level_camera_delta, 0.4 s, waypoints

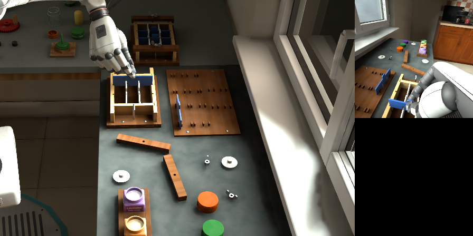R -95 1032 1414, 48 88 -2, -3 -1 -100, 0, tips 22 56 176, 24 76 178, 9 64 89, -14 61 79, -31 60 72. Base. Camera 1131, 4 65 76, 100 -5 0

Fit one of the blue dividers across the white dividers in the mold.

R500506500t504515495i502485494m500500500r500500500l501500500 B500500500
